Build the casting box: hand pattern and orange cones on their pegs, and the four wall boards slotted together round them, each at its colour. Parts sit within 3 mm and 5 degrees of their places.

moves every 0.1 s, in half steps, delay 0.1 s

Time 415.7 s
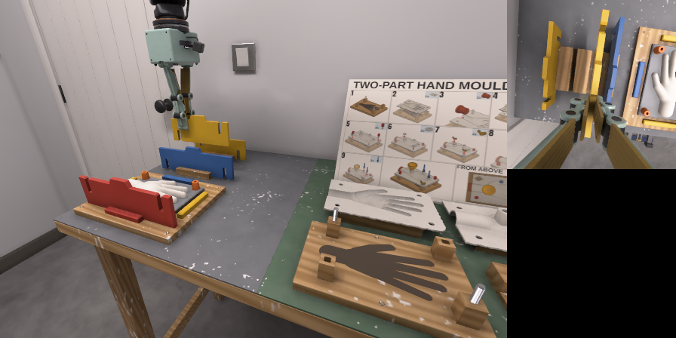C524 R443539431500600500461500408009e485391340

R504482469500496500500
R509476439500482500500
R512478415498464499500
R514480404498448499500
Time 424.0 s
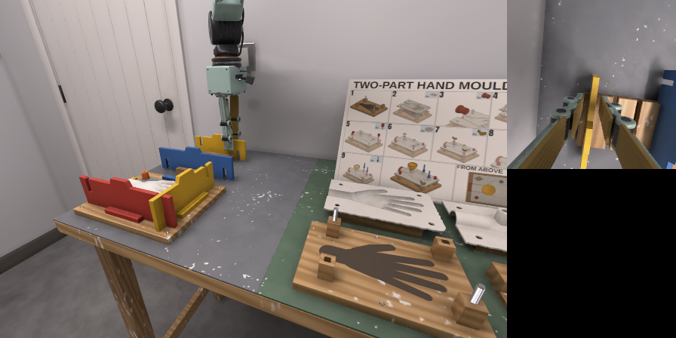C524 R477560446500600500461500408030e502403357

R500498500500500500470
hold
hold
hold
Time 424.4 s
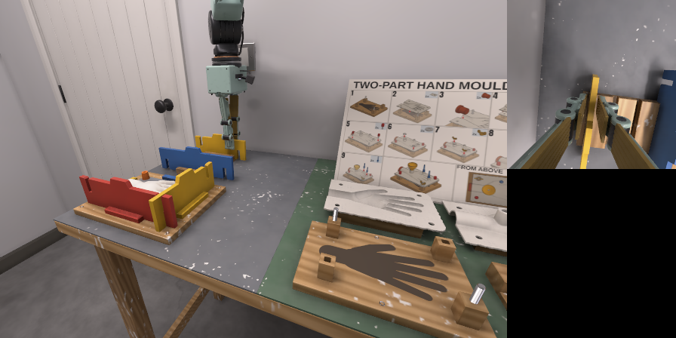C524 R477560446500600500461500408013e502403357

hold
hold
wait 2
R500488500
R500472500
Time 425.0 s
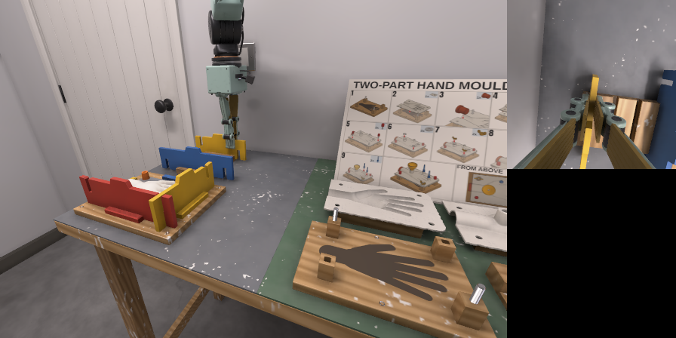C524 R477560446500600500461500408009e502403357

R498446499
R499428497
R498424493
R497434492
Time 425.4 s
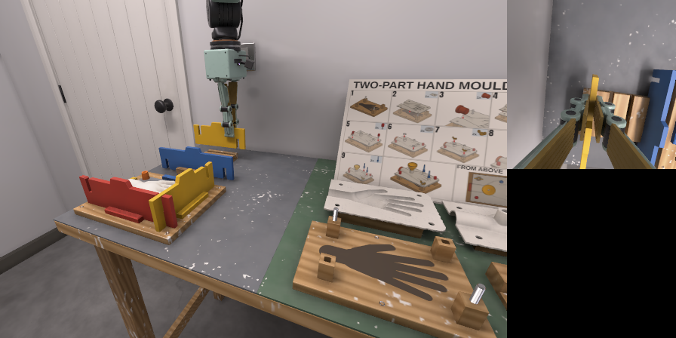C524 R476547446500600500461500408009e503397353

R496456494
R498472495
R499488497
hold
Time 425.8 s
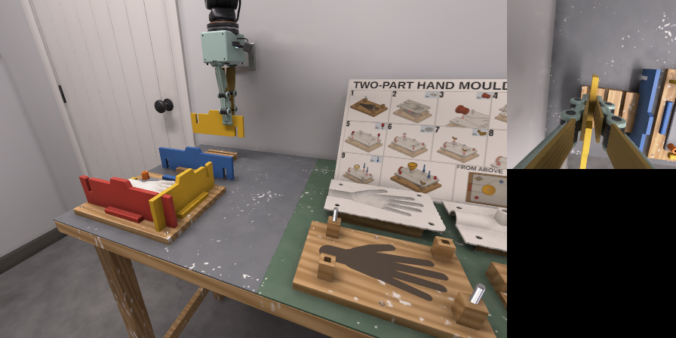C524 R476539444500600500461500408009e503392348

hold
hold
R489492489
R473484475500502500500
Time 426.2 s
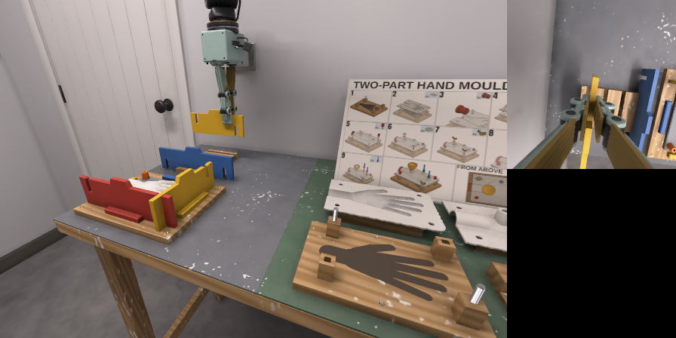C524 R476538444500600499461499408009e503392348

R449480450501516498500
R427484428501532498500
R414490417500548500500
R414490419497560501500
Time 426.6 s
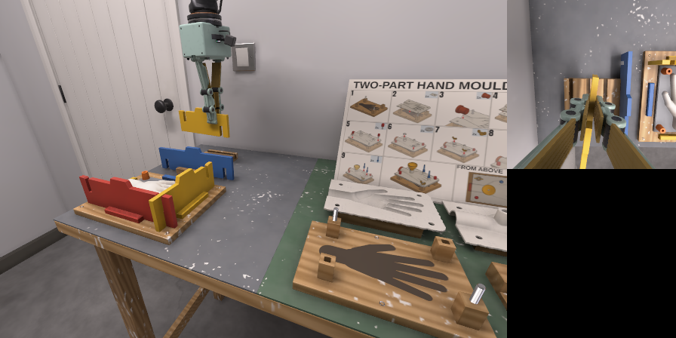C524 R463535432501600501445501416009e498386341

R416494419497564503500
R416496419497566503500
R416498418497566501500
R416500418497564503500
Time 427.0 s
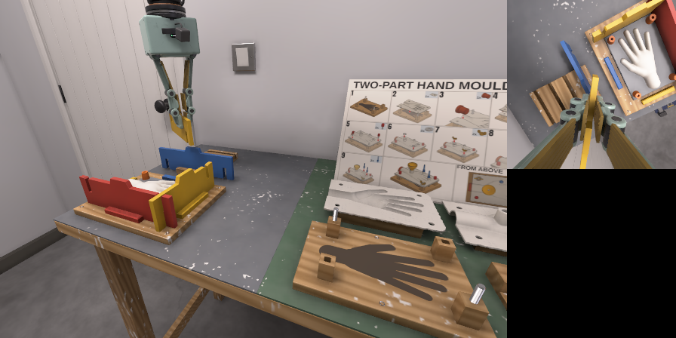C524 R444534414501600501412502453009e488380330

R416500419497564503500
R419502421497564503500
R419502423497562503500
R419504423497562501500
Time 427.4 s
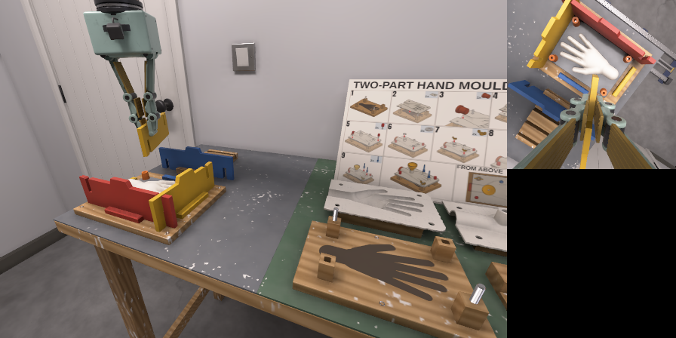C524 R426534397501600501400501500009e478376320

R420506424499556502500
R425510429499542502500
R438510439499526504500
R460512460497512503500
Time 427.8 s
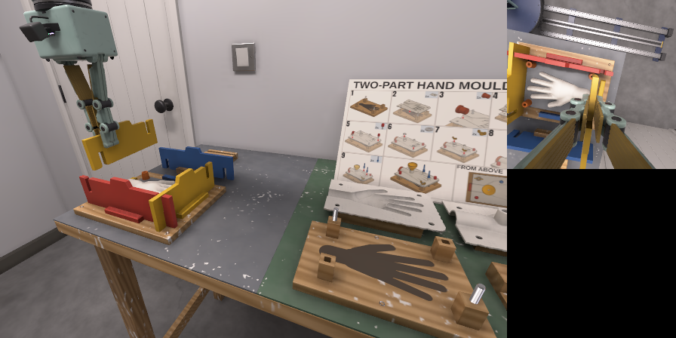C524 R409536381501600501407501536009e468376312

R480510479
R491506494
hold
hold
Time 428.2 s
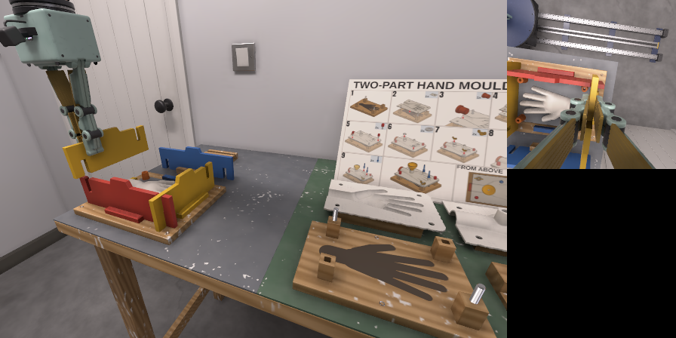C524 R405538376500600500408501539009e465376310

hold
R500504500
R500510500
R500516500
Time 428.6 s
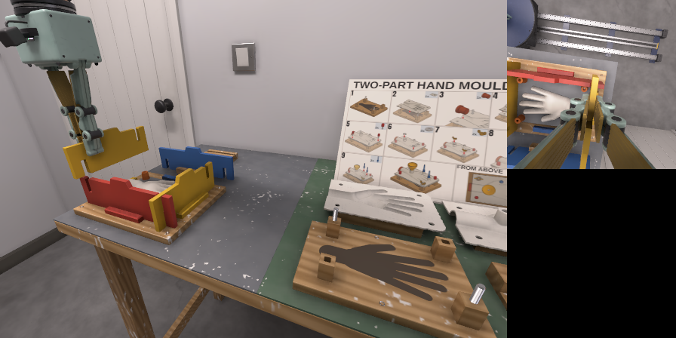C524 R405538376500600499408500539009e465377310

R500518500
R500522500
R500528500
R500532500
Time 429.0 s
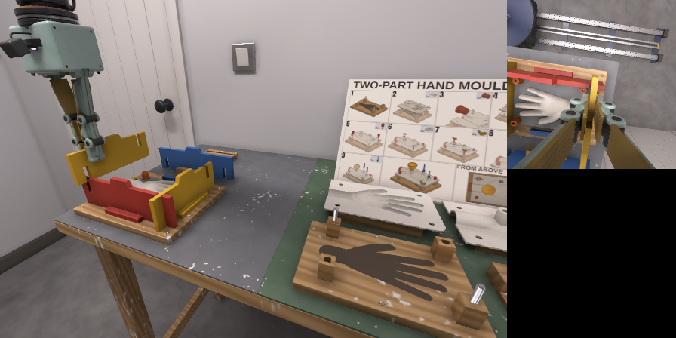C524 R405543376500600499408500539009e463378312

R500536500
R500536500
R502536501
R502536501
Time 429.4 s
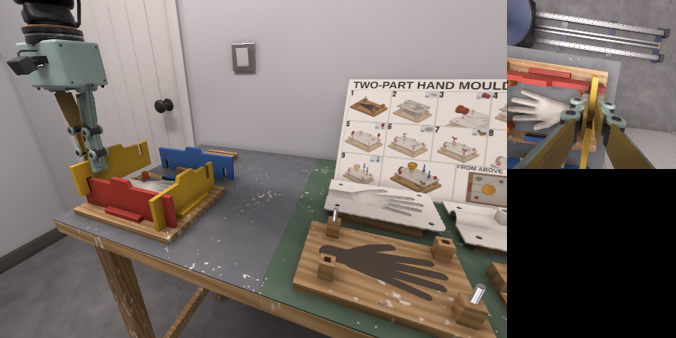C524 R405549376500600499408500539009e461382314

R501538498
R501534498
R501526498
R500520500
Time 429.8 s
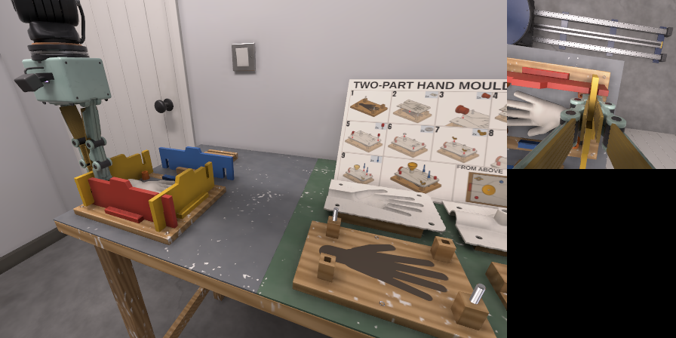C524 R405556376500600499408500539009e459385317

R500516500
hold
hold
R501508498500500500515
hold
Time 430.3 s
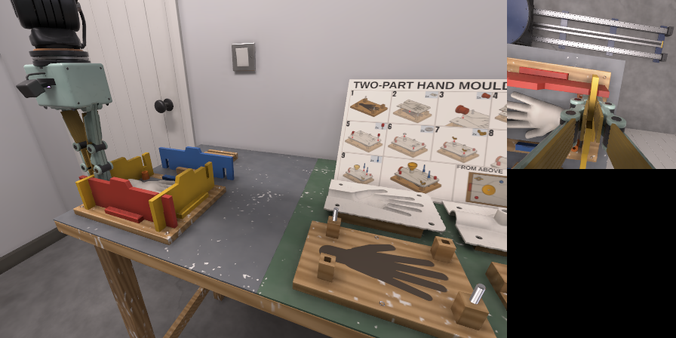C524 R405558376500600500408500539009e458386317

hold
hold
hold
hold
